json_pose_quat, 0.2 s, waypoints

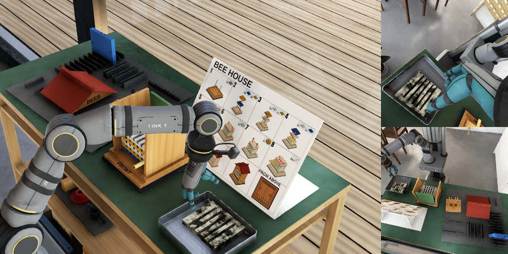R 476 -176 160, 44 0 -90, -90 1 -44, 60, tips 13 -4 105, 16 84 106, 3 53 98. Base. Camera -199 -931 1131, 51 61 -60, 77 -64 1
{"arm": {"position": [0.476, -0.176, 0.160], "rotation": [0.159, -0.684, 0.694, -0.159], "gripper": 0.060, "thumb": [0.013, -0.004, 0.105], "index": [0.016, 0.084, 0.106], "middle": [0.003, 0.053, 0.098]}, "base": [0.000, 0.000, 0.000]}

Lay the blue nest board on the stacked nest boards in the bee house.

{"arm": {"rotation": [0.162, -0.683, 0.693, -0.165], "gripper": 0.081, "thumb": [0.013, -0.011, 0.103], "index": [0.017, 0.088, 0.105], "middle": [0.004, 0.085, 0.105]}}
